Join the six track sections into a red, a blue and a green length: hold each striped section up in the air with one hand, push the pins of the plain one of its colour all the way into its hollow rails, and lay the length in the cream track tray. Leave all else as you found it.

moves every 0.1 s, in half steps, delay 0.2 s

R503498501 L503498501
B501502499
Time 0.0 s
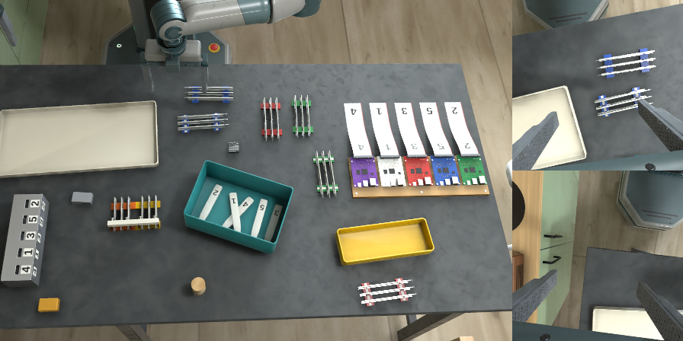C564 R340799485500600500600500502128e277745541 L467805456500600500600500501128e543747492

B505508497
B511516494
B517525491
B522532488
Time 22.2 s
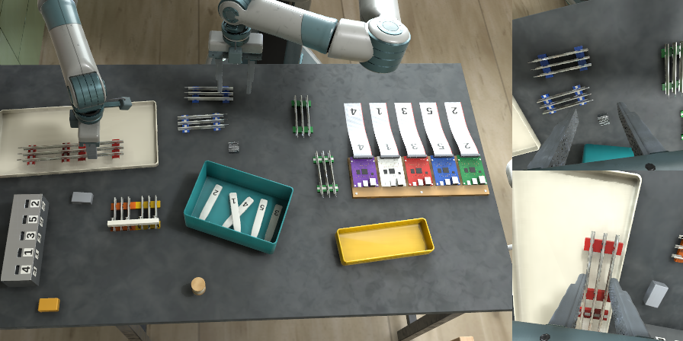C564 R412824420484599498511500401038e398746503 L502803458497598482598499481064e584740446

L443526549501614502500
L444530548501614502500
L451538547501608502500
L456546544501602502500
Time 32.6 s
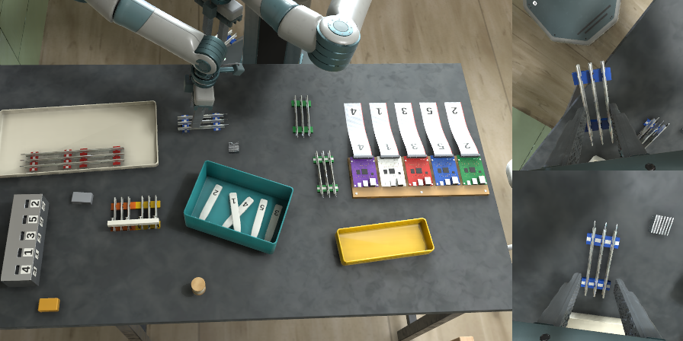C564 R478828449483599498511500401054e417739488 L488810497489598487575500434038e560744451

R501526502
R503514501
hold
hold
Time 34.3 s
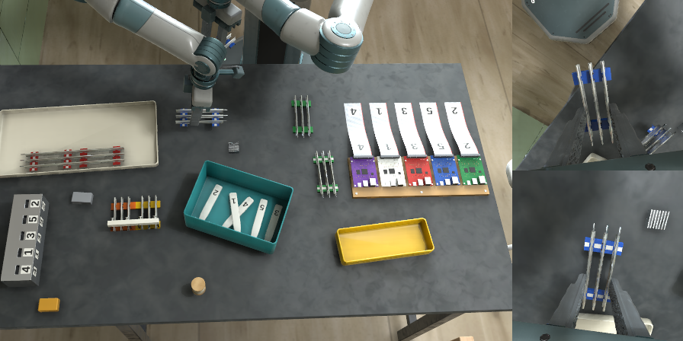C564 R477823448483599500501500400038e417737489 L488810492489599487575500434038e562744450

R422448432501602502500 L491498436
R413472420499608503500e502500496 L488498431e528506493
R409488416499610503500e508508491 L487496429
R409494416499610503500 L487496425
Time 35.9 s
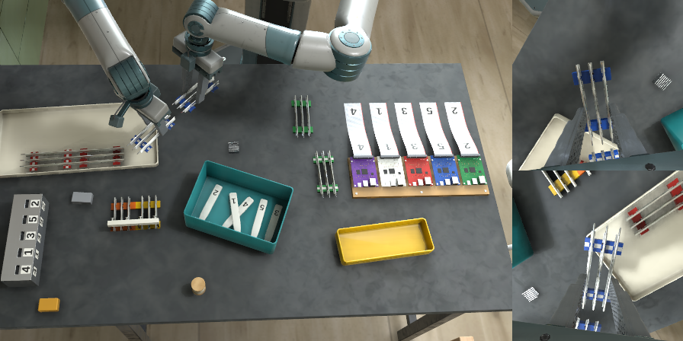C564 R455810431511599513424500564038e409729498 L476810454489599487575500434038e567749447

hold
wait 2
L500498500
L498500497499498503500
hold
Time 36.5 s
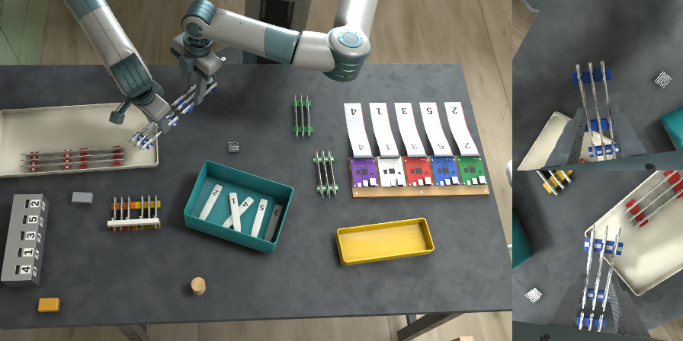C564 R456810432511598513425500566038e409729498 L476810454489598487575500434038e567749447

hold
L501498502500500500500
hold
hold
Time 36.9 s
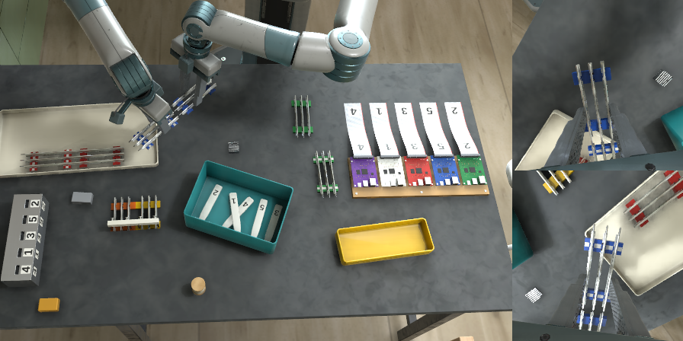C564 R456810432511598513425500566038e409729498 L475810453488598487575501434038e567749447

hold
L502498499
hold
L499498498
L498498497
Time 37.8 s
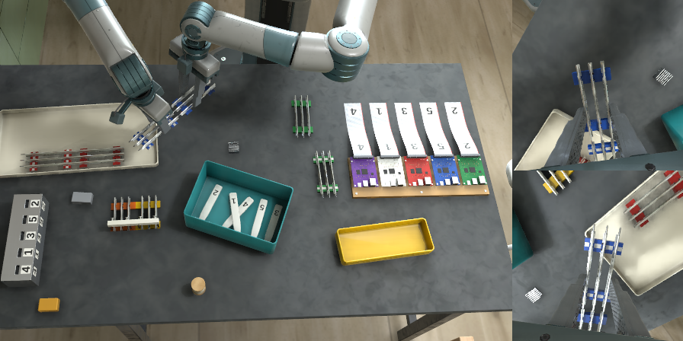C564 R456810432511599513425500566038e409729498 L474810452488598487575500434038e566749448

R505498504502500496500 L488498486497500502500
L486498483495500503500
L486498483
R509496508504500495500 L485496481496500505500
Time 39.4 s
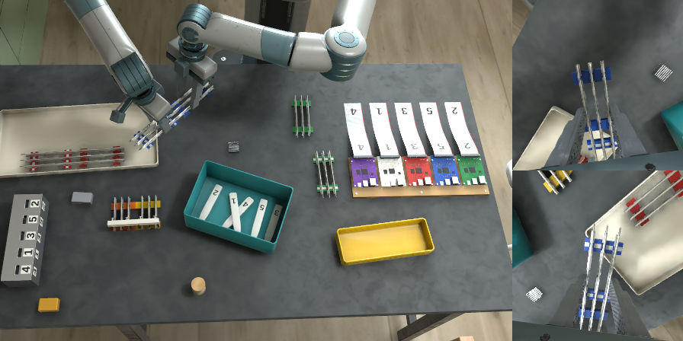C564 R456810432511599513425500566038e409729498 L473810451489598487575500434038e565749448

hold
hold
L504498502498500501512
hold
hold
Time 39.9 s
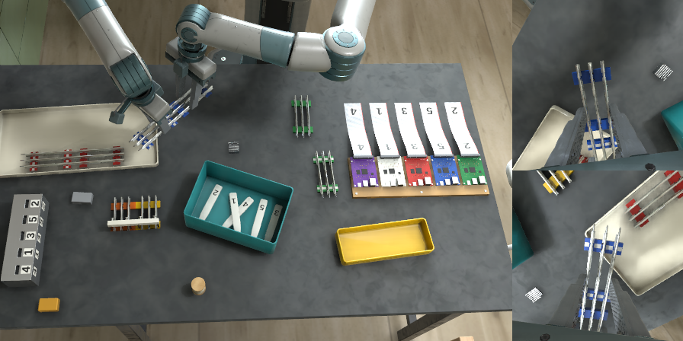C564 R456810432511598513425500566038e409729498 L473810451489598487575500434038e564749448

hold
L504492502
L508482509
L516464516
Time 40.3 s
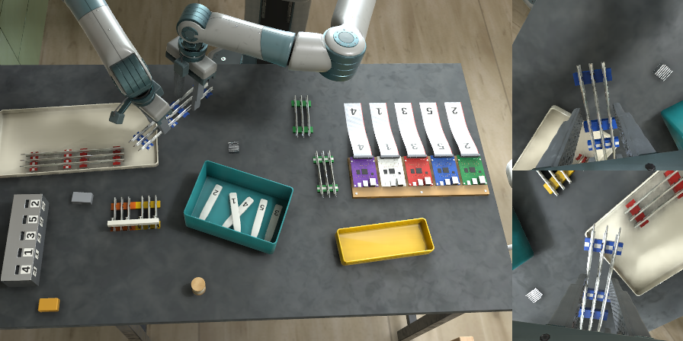C564 R456810432511599513425500566038e409729498 L473810451488598486575500434050e565749448

L528446525
R499496503500494500500 L544434525501492502500
R493496504500486500500 L565432521503480501500
R482498505500472500500 L583442504502458499514
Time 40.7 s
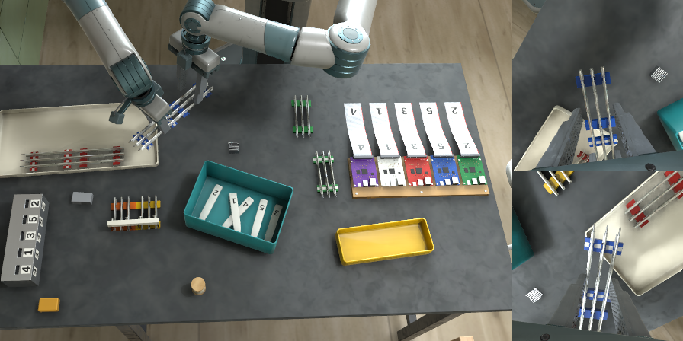C564 R456810432511599513425500566038e409729498 L476803454488598486576500435050e568744448

R471498505500458500500 L596462487502434499500
R460498507500444500500 L603482471502410499500
R453498506500434500500 L604500461500396500500
R448498509501426502500 L605510454500386500500
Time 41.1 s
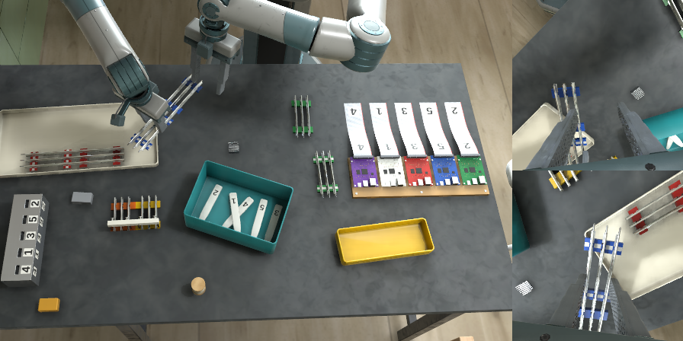C564 R452810432508599515412500548038e408731498 L491796453493598484593501463064e579738447

R443498509501422502500e492510502 L604516452502384499500e562490499
R440498509498418501500e491508505 L604518452502382499500e558494497
R439496507498416501500 L602516453500382500500
R439496507500414500500 L602516456500380500500
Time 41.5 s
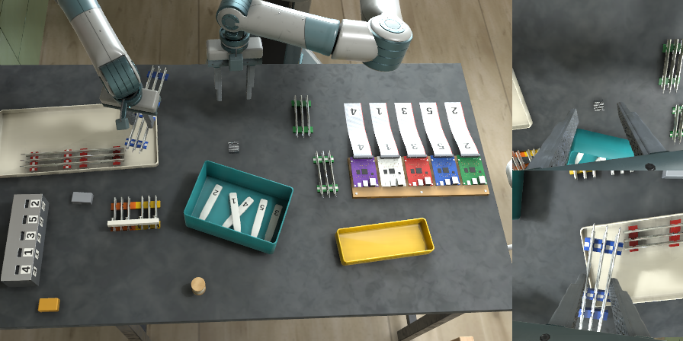C564 R442810434501599517400500506038e406733499 L508798444504599483596501528064e590736447

R439496507501414502500 L603518455499380498500
R440498504501416502500 L602518456500382500500
R440498504500416500500 L600518457500382500500
R441500506500416500500 L600516457500382500500e567508505
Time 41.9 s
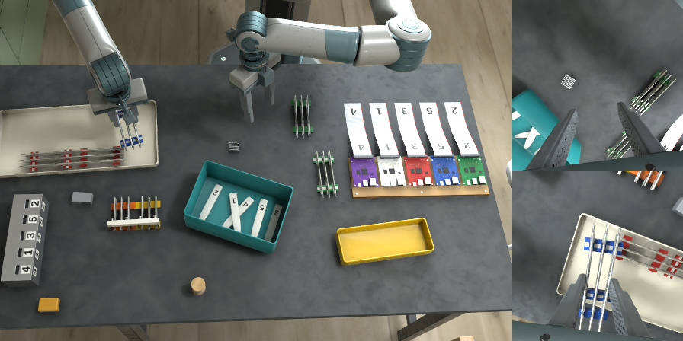C564 R433810434494599515407500463038e403734501 L523801438513599489562500578064e598737447

R443502505500414500500 L598518458502382499500e568510507
R443504505498414501500 L597516456500382500500e569510509
R444506502500414500500 L595518457500382500500e570514511
R446514503501418502500 L594520455499382498500
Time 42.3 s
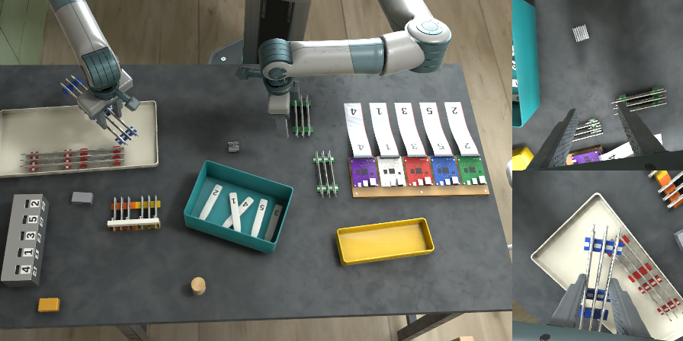C564 R423811435487599510436500423038e399736506 L539804430517599501498500600064e610738447

R451522503501422502500e474518527 L593520456500382500500
R458530503501428502500e475520526 L590526456500382500500
R467534503500438500500e478522522 L586534458500382500500
R478538501500452500500e485522513 L576548464499384498500
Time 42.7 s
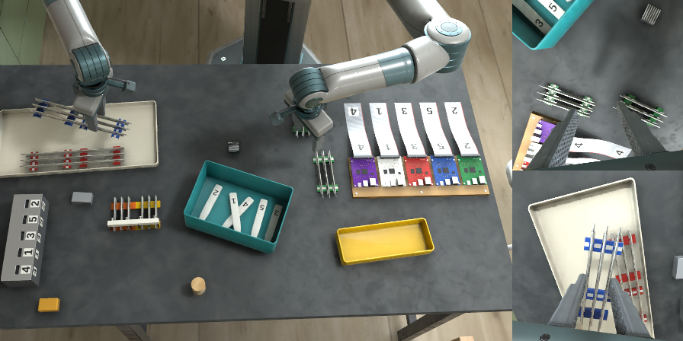C564 R413814435483599502484500401038e392739512 L556808421511599513429499570064e625741450

R485538502498464501500 L559562471499390498500
R492534502498476501500 L538564483500406500500
R497528502 L520556491500428500500
R499518503 L505538497500452500500
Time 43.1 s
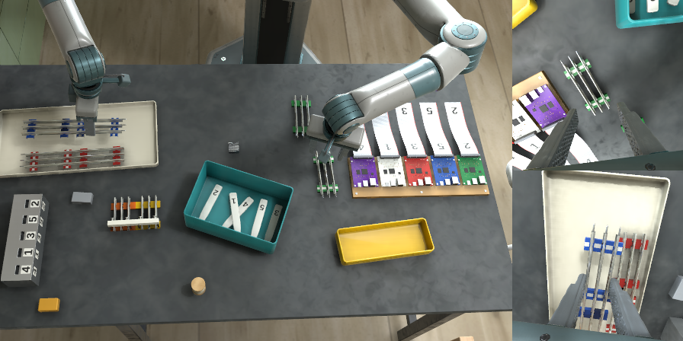C564 R410820435484599498507499400038e390742515 L566816416503598517402500520064e634745453

hold
R501502502
R501500502500500500500 L501500502
R501498502
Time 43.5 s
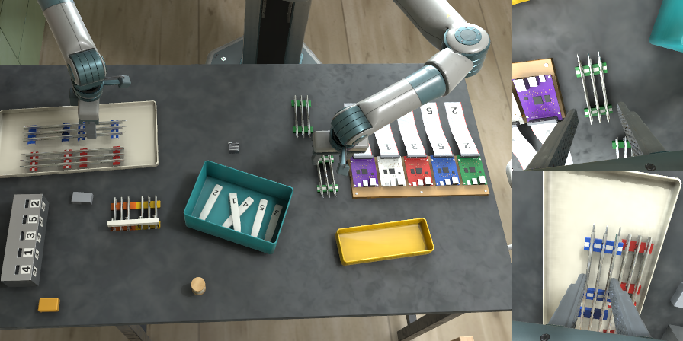C564 R409824435484599497510499401038e389744515 L568823415499598518400500492064e637749453

hold
hold
hold
L499498503
R499498503
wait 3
R501514502501500502500 L501518502498500501496
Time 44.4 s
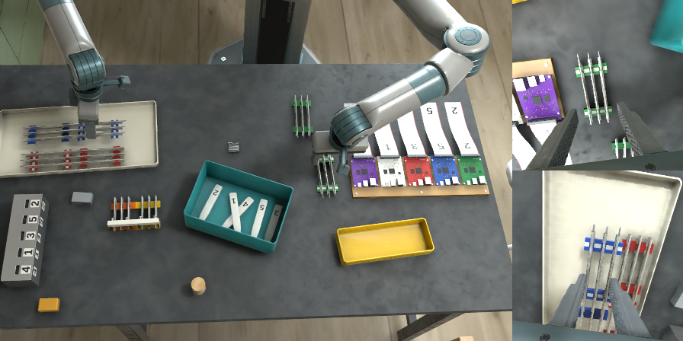C564 R409824435484599497510499401038e389744515 L567823415499598518400500492064e637749453

R501530502503500501500 L504538502498500501490
R501540502 L504554502
R500538500 L504554502500500500496
R501530502 L501540502
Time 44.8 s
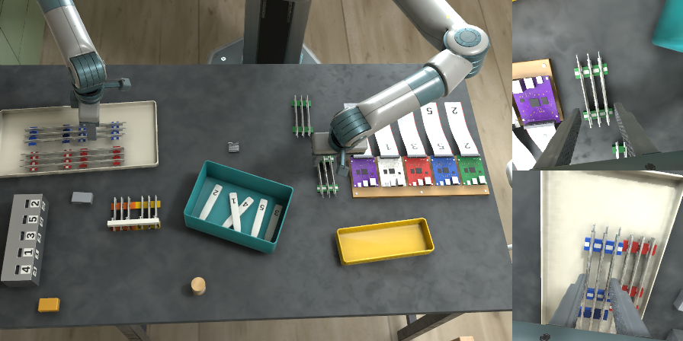C564 R409828435484599499510500401038e389746514 L568828415498599517400500492054e638752453

R501520502 L501526502
R501510502 L501514502
R501502502
L501500502
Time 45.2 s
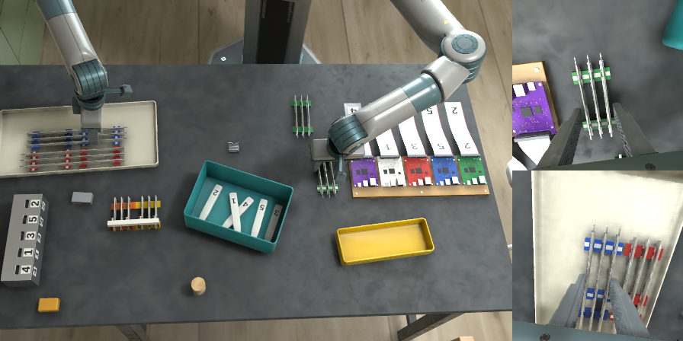C564 R409832435483599499510500401038e389748513 L568834415498598517400500492050e638755453

hold
hold
R501498502500500500512 L501498502500500500460
L501498502500500500460
L501498502500500500462
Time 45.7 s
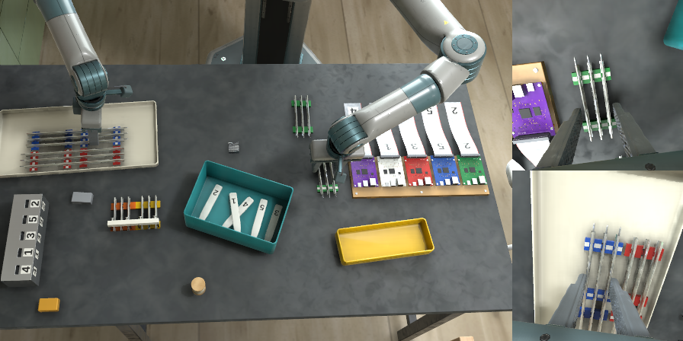C564 R409833435483599498510500401050e389748513 L568834415498598517400500492038e638755453

hold
R501488502 L501492502
R502470503 L501484502
R506440503500496500500 L501474502
R515408505500492500500 L501468502
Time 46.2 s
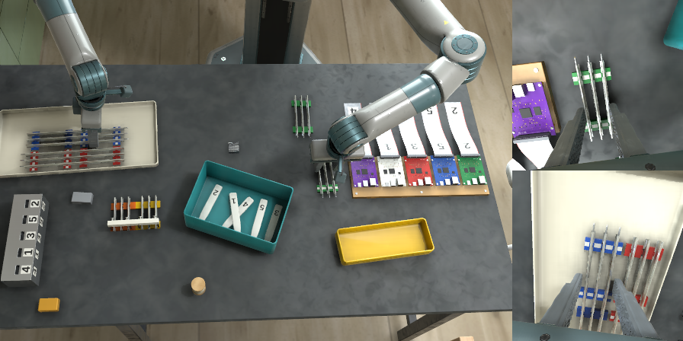C564 R409831435483599499510500401050e389748514 L568833415498598517400500492038e638754453

R541392507500484500514e513448499 L501456502500496500500
R579396510500474500500e522446490 L501444502500490500500
R617422516500466500500e531452478 L501430502500484500500e499462505
R643454520501460502500 L501424502500480500500
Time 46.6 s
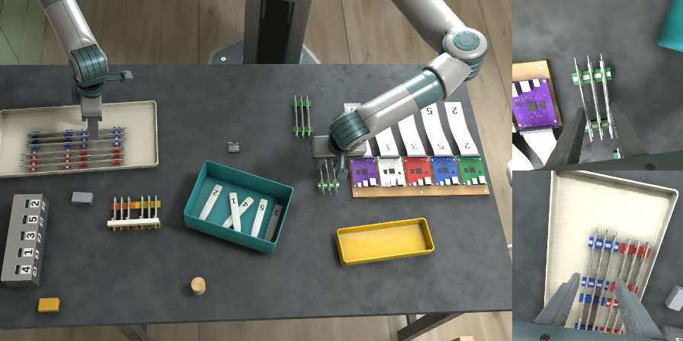C564 R415816435484599497519500402064e390740515 L568827415498598517400500490038e638751453

R655480522500458500500 L499430503500478500500
R660492522500456500500 L499444503500478500500
R660498522500456500500e555482443 L499456503500478500500
R661498524502456499500e562480439 L501464502500480500500
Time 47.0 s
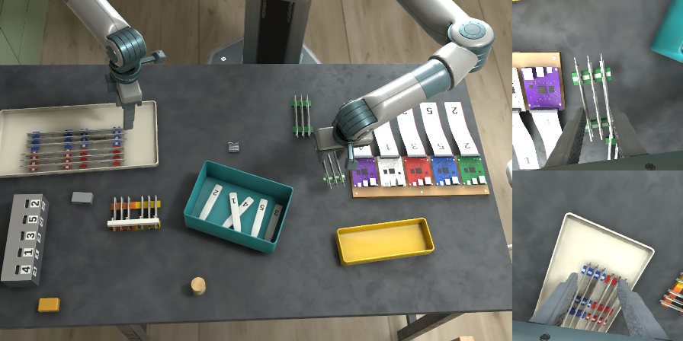C564 R439810438484598493541500409064e396735509 L568815415496599517402500478038e639745455

R662498523502456499500e571482434 L501470502500484500500
R662498523502456499500e577484433 L501480502500490500500
R662500523501456497500
R661500524499456498500
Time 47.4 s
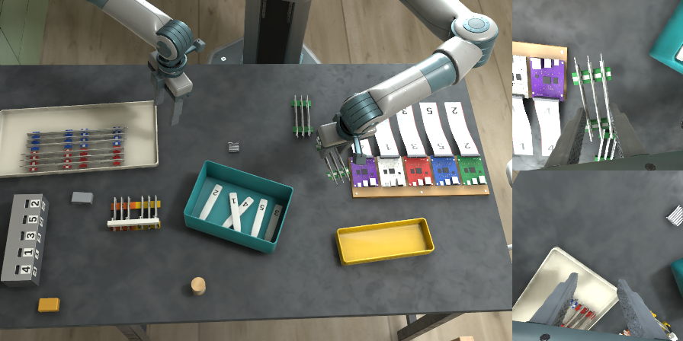C564 R466810442486598489563501422064e408731498 L568810415494599516405500469038e640742456

R662500525499456498500
R662498525499456498500e606492435
R662498525502454499500e612492438 L499498503
R661498524502454499500e617496443
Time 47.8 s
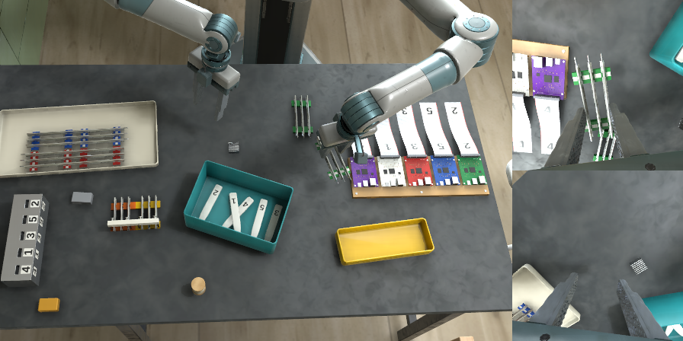C564 R493810445489598486581500441064e424729487 L568810415494598516405500468038e640742456

R661500524499456498500e620502448
R661500524499456498500e623504453
R661502524499456498500e626508458
R661502524499456498500e629512463
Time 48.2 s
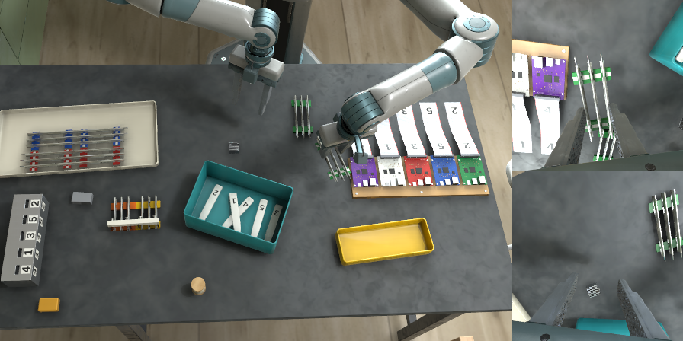C564 R517810448492598484592501461064e439728480 L568810415494598516405500468038e640742456

R649518523499456498500e620524468
R629542521499458498500e609536473
R597560516499464498500e578548476
R555564512499472498500
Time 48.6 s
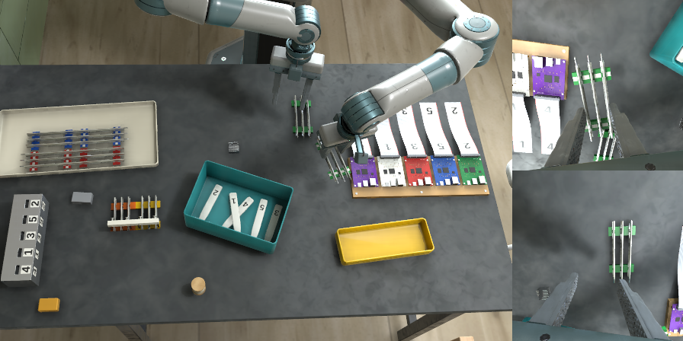C564 R544812452497598483599501486064e461729474 L568810415494599516405500468038e640742456

R524548505499482498500
R505528504
hold
R499502503
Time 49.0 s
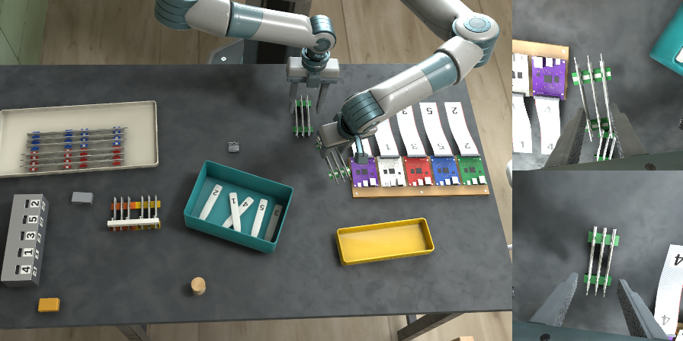C564 R553822453500598483600501501064e471737470 L568810415494598516405500468038e639742456

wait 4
R497498502 L497498502
hold
R497498502
hold
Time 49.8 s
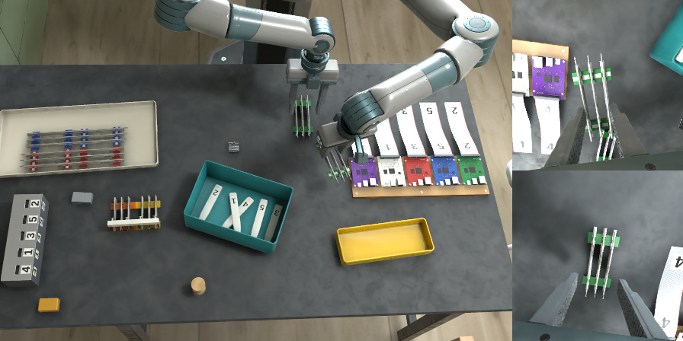C564 R553823453500598483600500502064e471737470 L568810415494598516405500468038e639742456

hold
R499518503500500500496
R500538504500500500490
R500552504
R500550504500500500496
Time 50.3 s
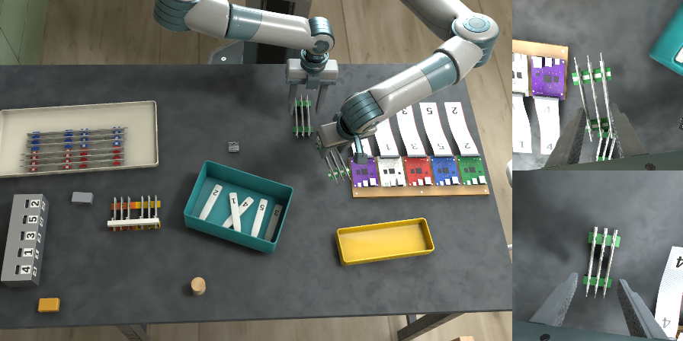C564 R553824453500598483600500502054e471739470 L568810415494599516405500468038e639742456

R499540503
R499526503
R499514503
hold
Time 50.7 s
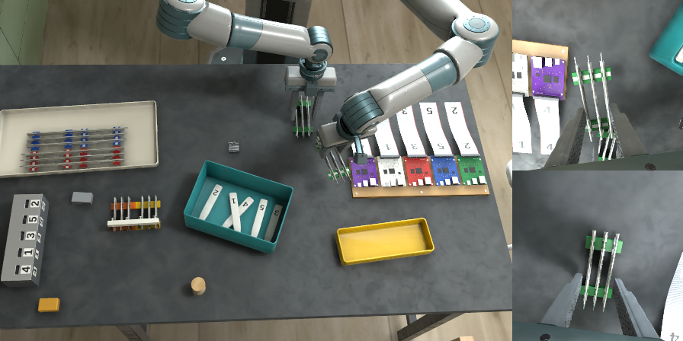C564 R554832453500599483600501502050e472743468 L568810415494598516405500468038e639742456

hold
hold
hold
R498498501499500498460
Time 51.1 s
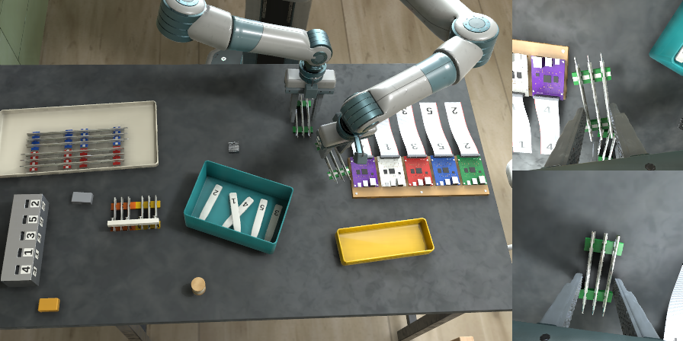C564 R554834453500598483600501502050e472744468 L568810415494598516405500468038e639742456

R498498501499500498460
R497498502500500500462
hold
R499488503 L490496506
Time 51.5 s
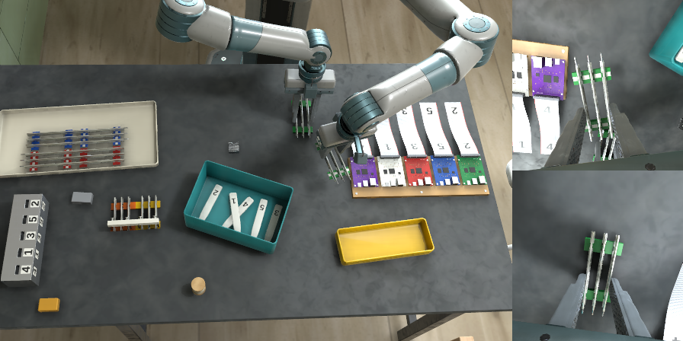C564 R554834453500598483600500502038e472744468 L567810415494598516405500468038e639742456

R499468503 L475496509
R495432503499496498500 L449496515
R482396505499488498500 L420496525
R458382510500476500500 L403498539
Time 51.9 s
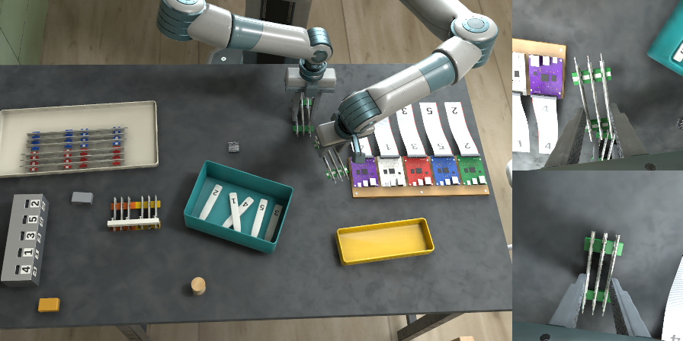C564 R554830453500598483600500502038e471742469 L564810416494598516405500468038e637742455

R423394518500462500500 L398496556
R407424523500456500500e388466529 L417496564
R411458521500462500500e398484526 L442496560
R436482518503474501500 L468498546
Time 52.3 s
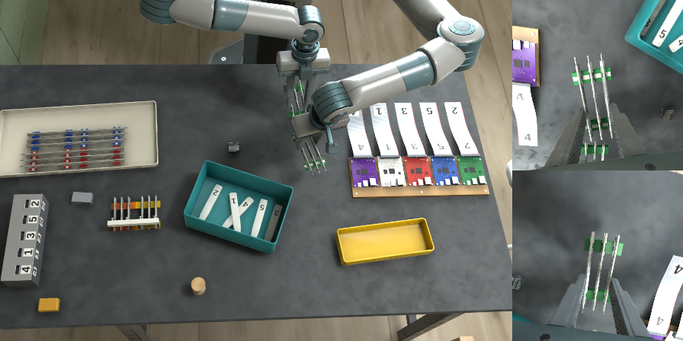C564 R543812455504598482598500520038e457732473 L549810424495599516405500468038e628740451

R465494511501486502500 L488498528
hold
hold
hold
